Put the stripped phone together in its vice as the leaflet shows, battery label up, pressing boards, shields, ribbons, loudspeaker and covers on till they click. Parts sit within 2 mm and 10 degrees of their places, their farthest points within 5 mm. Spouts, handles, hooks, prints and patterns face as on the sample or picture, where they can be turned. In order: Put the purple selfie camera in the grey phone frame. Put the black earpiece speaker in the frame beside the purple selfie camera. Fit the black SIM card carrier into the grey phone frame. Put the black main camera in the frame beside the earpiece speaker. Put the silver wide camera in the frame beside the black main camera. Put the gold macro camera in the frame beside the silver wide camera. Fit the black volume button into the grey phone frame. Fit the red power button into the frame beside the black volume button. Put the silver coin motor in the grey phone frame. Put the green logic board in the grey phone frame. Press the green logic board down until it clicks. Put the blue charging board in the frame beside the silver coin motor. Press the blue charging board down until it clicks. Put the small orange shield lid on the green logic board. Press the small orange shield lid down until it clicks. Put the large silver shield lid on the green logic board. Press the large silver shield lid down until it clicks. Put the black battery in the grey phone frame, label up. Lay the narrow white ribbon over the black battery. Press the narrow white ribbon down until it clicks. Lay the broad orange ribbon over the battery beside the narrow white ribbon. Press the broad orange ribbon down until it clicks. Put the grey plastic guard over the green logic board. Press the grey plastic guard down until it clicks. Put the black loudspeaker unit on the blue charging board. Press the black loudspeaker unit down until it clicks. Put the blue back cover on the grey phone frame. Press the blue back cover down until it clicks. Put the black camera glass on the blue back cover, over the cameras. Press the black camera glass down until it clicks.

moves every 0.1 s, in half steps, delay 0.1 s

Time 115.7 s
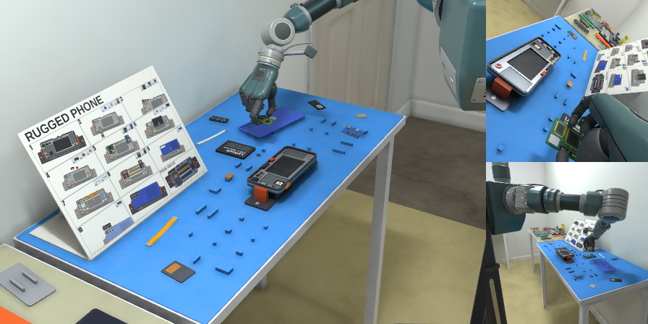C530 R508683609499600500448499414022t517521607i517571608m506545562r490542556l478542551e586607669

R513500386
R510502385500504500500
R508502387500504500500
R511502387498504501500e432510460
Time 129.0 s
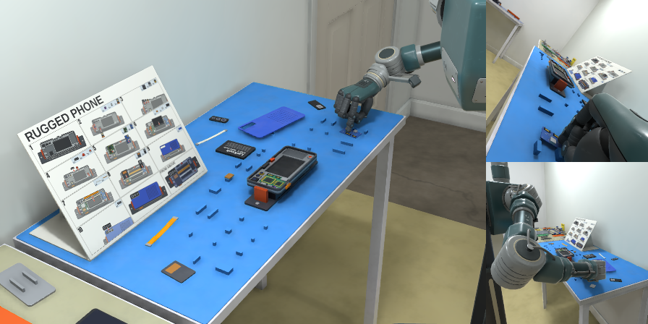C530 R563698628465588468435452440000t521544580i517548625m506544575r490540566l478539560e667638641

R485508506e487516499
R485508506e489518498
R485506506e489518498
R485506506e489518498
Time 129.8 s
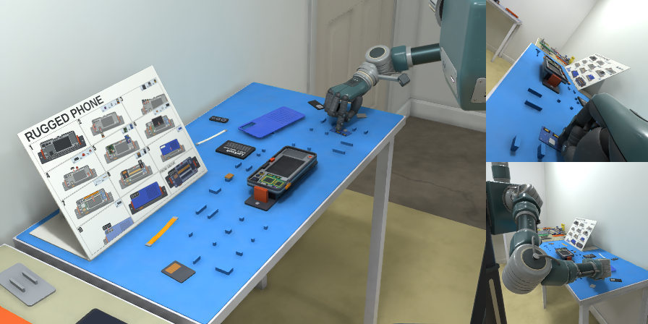C530 R557697631465588468435453440000t521544580i518546624m506544575r490540566l478539560e662645641

R499470498i500501500e506458525
R500480497e503470518
Ri500501500
hold
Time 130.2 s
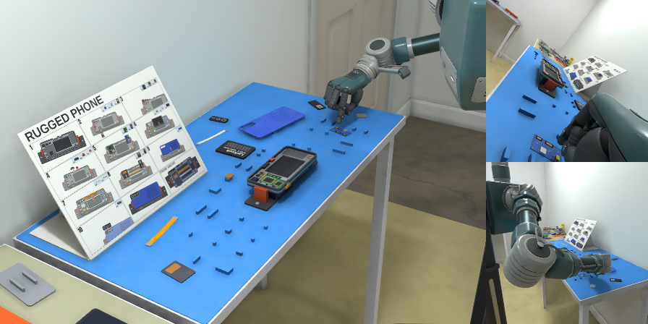C530 R557692631465588468435453440000t521544580i518545624m506544575r490540566l478539560e663638645

Ri500501500
R499500498502500499500i499503501
R499502496510500490500
R498502494518500480500i500502501
R500504493522500475500i500502501
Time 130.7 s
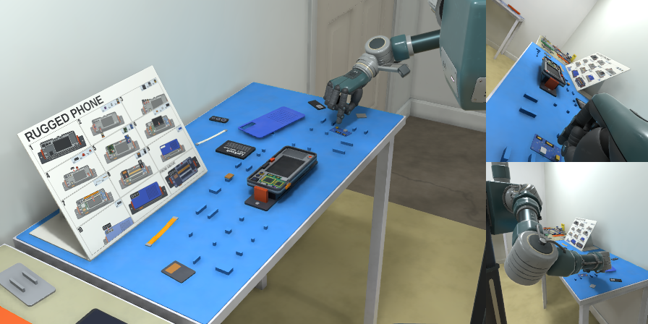C530 R558692631469591472433459438000t521544580i517546624m506544575r490540566l478539560e663636646

R500502493524498475500
R500502493524498475500
R498504494524500475500e446420555
R498504494523500477500e436418552
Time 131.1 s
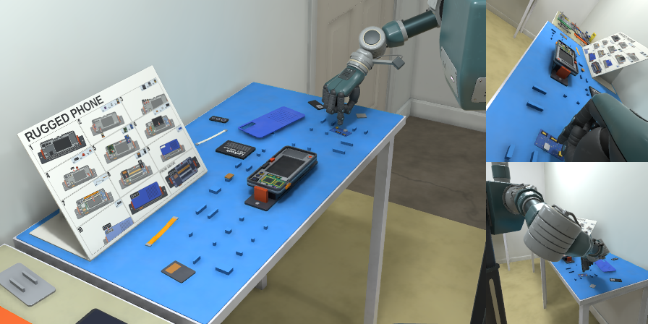C530 R558693630487598488428482433000t521544580i518547624m506544575r490540566l478539560e656621657

R499502491518498480500e438432541
R500502493511500488500
hold
hold
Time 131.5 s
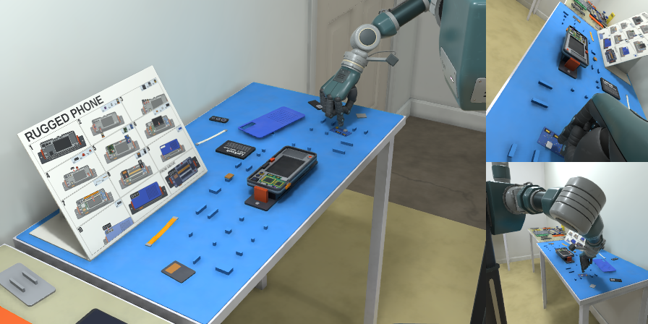C530 R558693629499600499427498432000t521544580i518547624m506544575r490540566l478539560e645608666

hold
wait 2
Rt500500508i498509503
Rt498492529i497528505
Rt496468542i497546502
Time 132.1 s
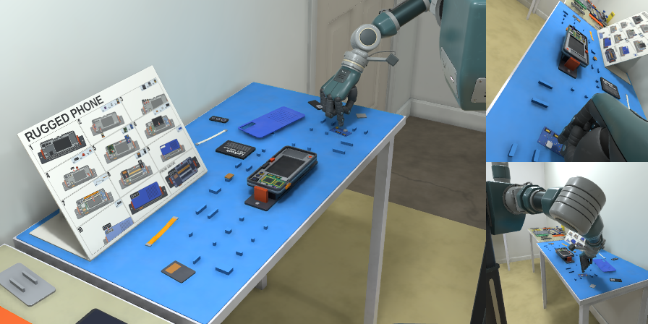C530 R558693629499600499427498432000t521544582i517549625m506544575r490540566l478539560e645608666

Rt495450532i499545498l501500500
Rt497456514i501532495
Rt499473500i501515496
hold
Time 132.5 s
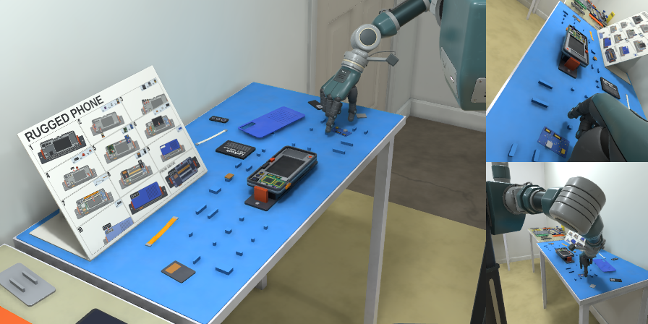C530 R558693629499600499427498432058t516499625i515600626m506544575r490540566l478539560e645608666

hold
hold
R499496498t499505501i499492502
R500494497t499511501i499487502e498490501
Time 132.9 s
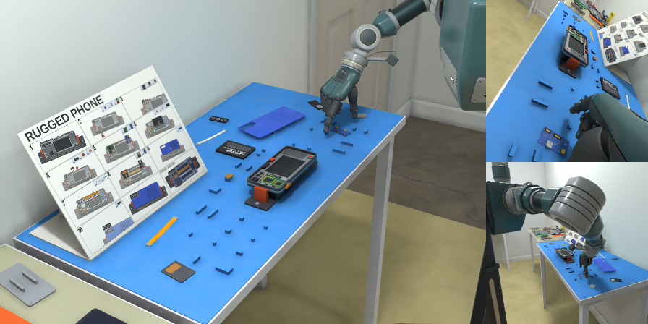C530 R558693629499600499427498432071t516489623i515605624m506544575r490540566l479539560e645608666

R500508497t500514500i500484497e486482508
R500524497t500512496i500489494e472480512
R499532498t500510491i500490487e465486513
R499530498501500502500t500512484i501489486e469486512
